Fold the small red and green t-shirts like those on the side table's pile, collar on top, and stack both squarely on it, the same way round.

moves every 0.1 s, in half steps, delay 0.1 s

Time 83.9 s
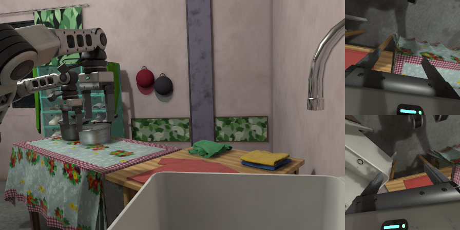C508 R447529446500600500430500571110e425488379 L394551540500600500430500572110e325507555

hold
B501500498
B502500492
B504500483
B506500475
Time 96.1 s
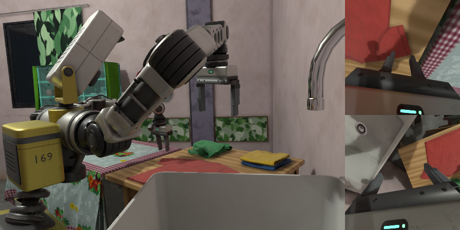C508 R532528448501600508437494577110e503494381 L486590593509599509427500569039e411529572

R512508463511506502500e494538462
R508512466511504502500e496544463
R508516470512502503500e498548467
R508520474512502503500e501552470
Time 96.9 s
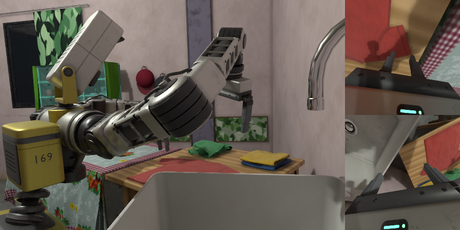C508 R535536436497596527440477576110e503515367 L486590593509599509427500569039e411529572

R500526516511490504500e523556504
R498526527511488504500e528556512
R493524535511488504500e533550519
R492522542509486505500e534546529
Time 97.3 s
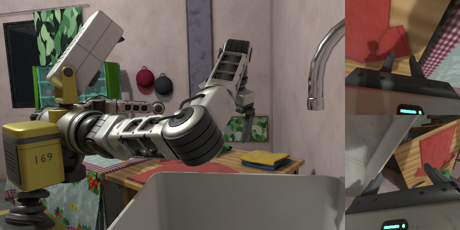C508 R535541441491593536435468569110e508527368 L486590593508599509427500569039e411529572

R490518550506484506500e539540536
R488516558506484506500e540530544 Le501498498
R485512563503486506500e538518547 Le501500498
R482508563500488507500e537508551 Le501502498
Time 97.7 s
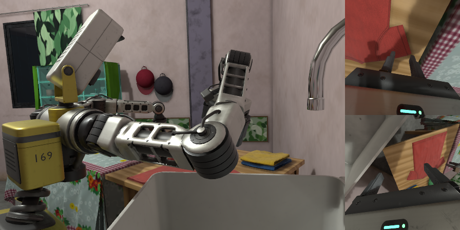C508 R533545452483591539429462559110e516536376 L486590593508599509427500569039e411529572

R479506564499488506500e536500553
R477506563494490506500e532490553 Le498496499
R477506560493492505500e527480553 Le500500500
R475502555490494501500e523474552
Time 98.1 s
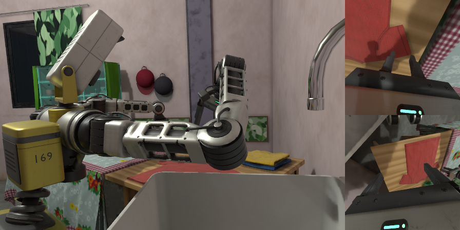C508 R528547466476591534426460554110e524536387 L486590593509599509427500569039e411528572

R476500549487494499500e521470551
R479500544486496496500e515462546
R482500538487498495500e509456540
R486498531486500492500e506458538
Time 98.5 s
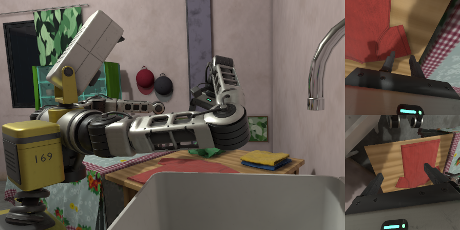C508 R523547476476594524424466555110e529529398 L486590593508599509427500569039e411529572

R489496526485502489500e502454536
R492498521485504489500e498452531
R494496518486504488500e494452527
R499496513488506489500e491456523
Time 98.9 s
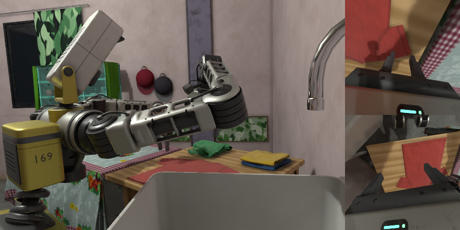C508 R521546482483598513423479560110e529519406 L486590593508599509427500569039e412529572

R502494508488506489500e491460520
R504494505490506490500e490462517
R504494505490506490500e489464512
R505494503493506489500
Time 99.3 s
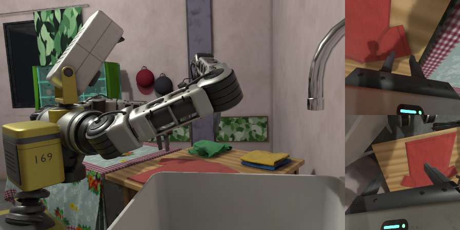C508 R522545483492600505424491565110e527510410 L486590593508599509427500569039e412529572

R504496500494506490500e491476508
R505496499495506493500
R504496500496504495500e493482505
R503498499498502496500
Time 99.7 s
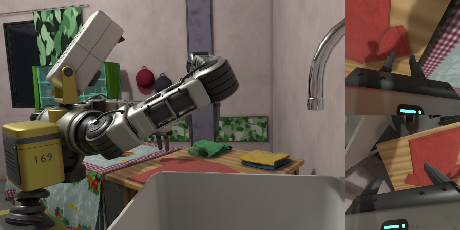C508 R523544484499600501427499568110e525504413 L486590593508599509427500569039e411529572

hold
hold
hold
R476516521501500498493
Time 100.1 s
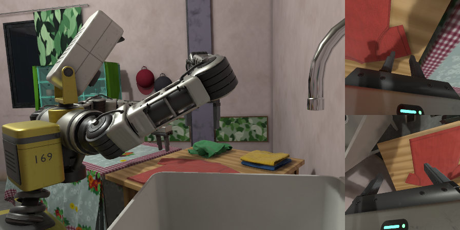C508 R523544483500600500427500568110e525503413 L486590593508599509427500569039e411529572

R452534539504500498485
R441542547505500496500e497488537
R442540545505500496493
R443538543505500496500
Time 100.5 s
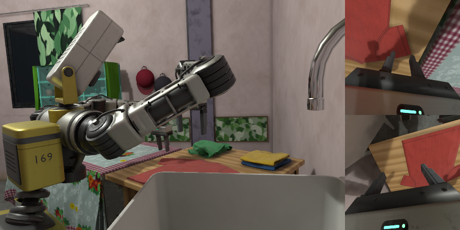C508 R513551491503600503427500569088e525502418 L486590593508599509427500569039e411529572

R443538543505500496493
R444538541506500497500
R446538542506500497492e491492552
R447538541505500496500e487488555
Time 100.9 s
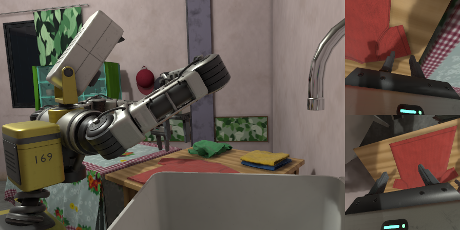C508 R500560502506600507427500569073e523500432 L486590593508599509427500569039e412529572

R448536539505500496493
R448536539505500496500
R448534539506500497495
R449534537505500496500
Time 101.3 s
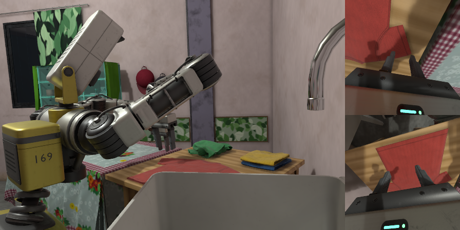C508 R490567510510599509428501569061e521499442 L486590593508599509427500569039e412529572

R450534536504500498495
R451534537504500498500e471500557
R454534536504500498495e468500555
R452532535504500498500
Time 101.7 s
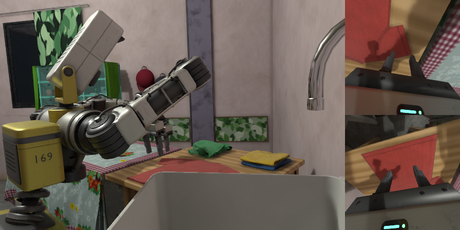C508 R479575518512599512428500569051e515500455 L486590593508599509427500569039e412529572

R452532535504500498495
R453532533504500498500
R453532533504500498495
R454532531504500498500
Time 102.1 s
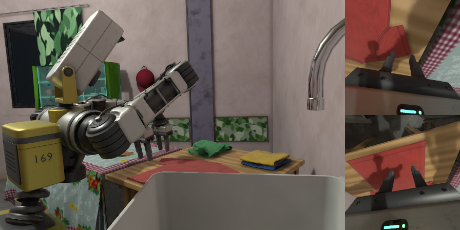C508 R468582525514598514428500569041e508501467 L486590593508599509427500569039e412529572

R456532532505500496495
R457530531
R459528527504498498500
R475516516
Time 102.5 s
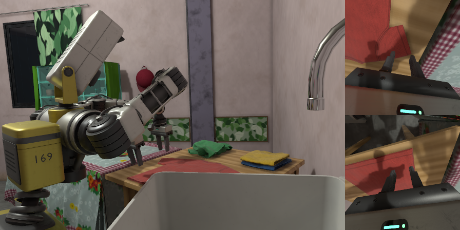C508 R459589532516597516428500569036e500505477 L486590593508599509427500569039e412529572

hold
R500500500
hold
R500502500 L499502502
R497510501498500503500 L496510507499500502500
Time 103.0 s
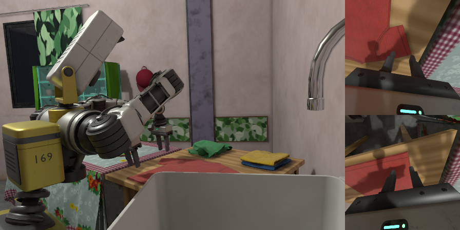C508 R457590533517597517427500569036e497507480 L486590593508599509427500569039e412529572

R495520501494500506500 L493520512
R495524501494500506500 L493524512498498503500
R496524502494498506500 L493524512496498502500
R496522502494498506500 L496522507496498502500
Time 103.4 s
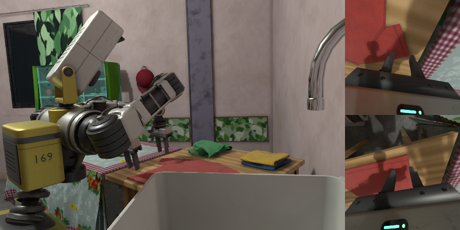C508 R456593534514598515427500569036e497510481 L485594595507599508427500568039e412531572

R496520502494498506500 L497522505
R498520499e497510505 L499520502
R500520500497500501500 L499518502
R500516500 L500516500
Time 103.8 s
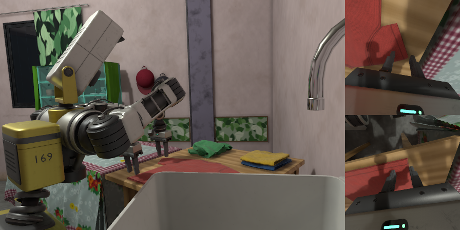C508 R455598534510599511426500568036e498513483 L484598596506600506426500568039e413534572

R500514500 L500514500
R500510500 L500510500
hold
hold
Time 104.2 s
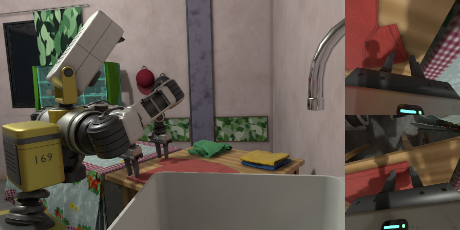C508 R455601534510599510426500568036e497515484 L484601596506600506426500568039e413535572

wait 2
R500502500 L500504500
R500504500 L500506500
R500506500 L500508500
R500506500 L500506500
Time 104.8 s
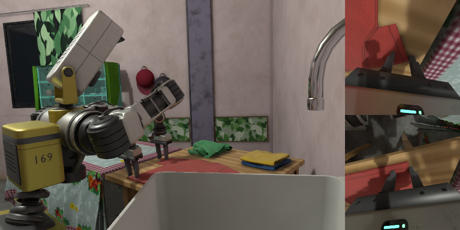C508 R455602534510599510426500568036e497515484 L484602596506600506426500568039e413536572

R500506500 L500506500
R500506500 L500506500
R500506500 L500508500
R500506500 L500508500
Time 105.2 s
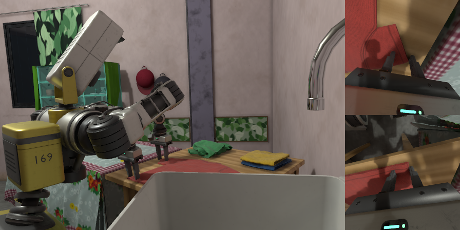C508 R455603534510599510426500568036e497516484 L484603596506600506426500568039e413536572

L500510500499500502500
hold
hold
R500506500
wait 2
R501506498502500501496 L501508498502500501496
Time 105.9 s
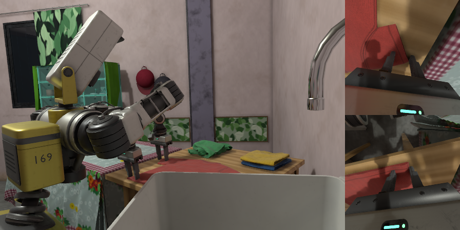C508 R455603534510599510427500568036e497516484 L484603596506600506426501567039e413537572

R502506497 L502508497
R504506498500500500496 L502510497499500502495
R505506496 L505510496499500502500
R505506496499500502495 L505510496502500501495
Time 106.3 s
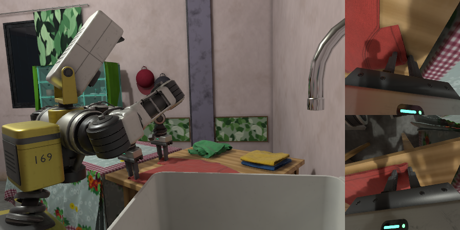C508 R456603533510599511426500568028e497516484 L485603596506600506426501567030e414537572

R506506494 L506510494
R505506496500500500496 L503510495499500502495
R506506497 L504510493
R506506497500500500496 L503510495500500500495
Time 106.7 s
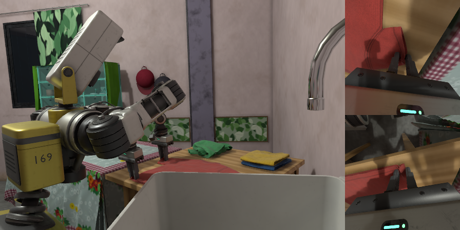C508 R456603533510599511426500568019e498516483 L486603595506600506426500567019e415537571

R506506494 L506510494
R506506494500500500493 L506510494499500502493
R508506493500500500493 L507510492499502502493
R507508495500500500495 L503510495500502500495
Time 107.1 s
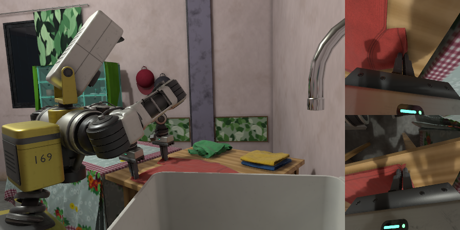C508 R457603532510599511426500568005e499515483 L487603594506600506426500567005e415537571

hold
hold
R503506499
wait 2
R503500499499500502500 L501498498
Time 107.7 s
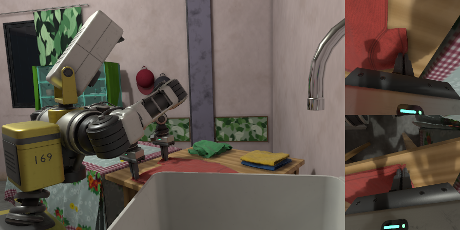C508 R458603531510599512426499568004e499515482 L487603593506600506426501568003e416537571

R504496498501500503500 L502484497502500501500
R502490497505500503500 L505470496503500499500
R501484498507500504500 L506460494
R503480499507502504500 L509458492504500498500
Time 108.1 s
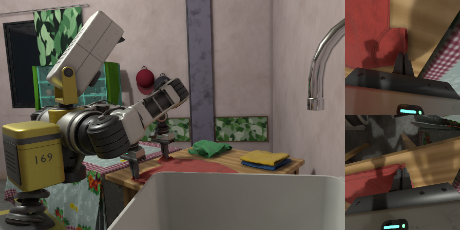C508 R458601531508599514426496568004e501514481 L488599593506600507426500568003e415535571

R505480496506502506500 L515456486
R506480494508500507500 L520454481504500498500
R508482493508500507500 L525456477
R509482492508500507500 L530456471504500498500
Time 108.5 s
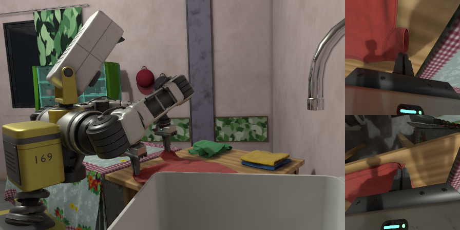C508 R459597530504598519427490568004e505512477 L492589589508599510426500568003e416531570

R510482490508500507500 L537458468e527476481
R513484489509500505500 L543464462502500497500e529476478
R513486489509502508500 L545470459505500496500
R514490487509502508500 L549476455
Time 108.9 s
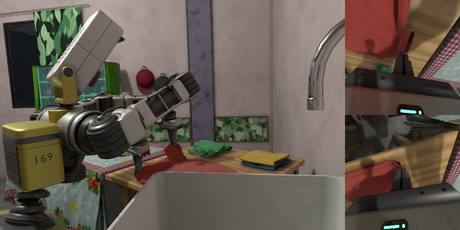C508 R462593528499597525428482567004e510510471 L500581582511599512426500567003e422526567

R515492486509500508500 L553484452504500498500
R518496485509500508500 L553494452505500496500
R515500486509500508500 L552502454505500496500
R515506486509502508500 L551512456505500496500
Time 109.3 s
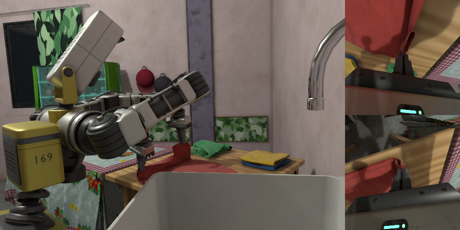C508 R465592525494595532430473566003e516509463 L511578572513598515426499567003e431525559

R514508487509502508500 L548522456
R511510488509500508500e519506474 L544528460502502497500e535512460
R510514490510500506500 L539532465505502496500
R509516492509500505500 L532536472505500496500
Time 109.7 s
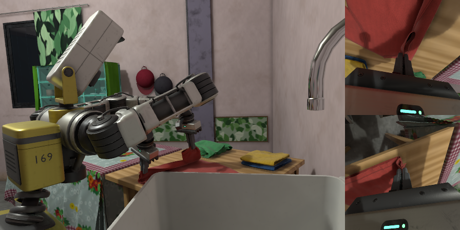C508 R468594522489591539432465564003e520511457 L521582562515597517426500568003e440527551

R509516492508500507500 L527542477502500497500
R507516495508500507500 L523542481502500497500
R505518496508500507500 L516542484504500498500
R502518497506502506500 L512540491504500498500
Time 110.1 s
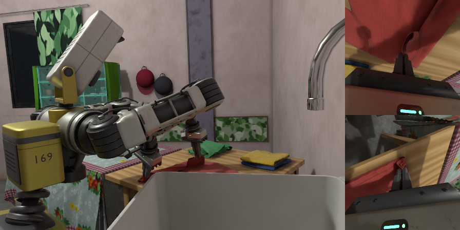C508 R470597521485588544433458561003e524515452 L526591557517597519426500568003e445532545

R502516497505502503500 L508538493
R501514498505500503500 L505534496502500497500
R501512498505500503500 L502530497
R500508500503500502500 L500518500
